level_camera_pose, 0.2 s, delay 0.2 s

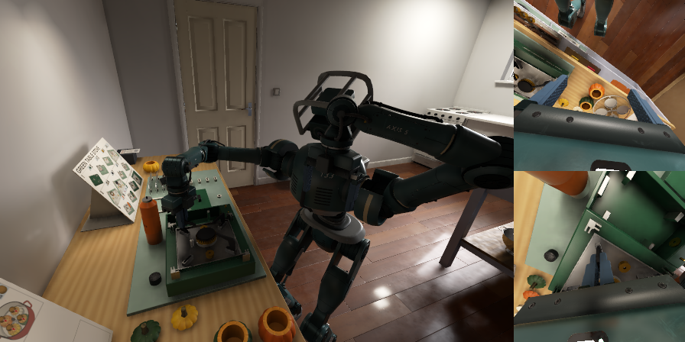R -238 492 635, 0 100 0, 43 0 90, 4. L 182 291 498, 0 100 0, 67 0 -74, 110. Base. Camera 618, 1 42 91, 100 -2 0
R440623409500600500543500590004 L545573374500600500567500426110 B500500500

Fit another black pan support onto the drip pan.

R440624409500600500543500590000
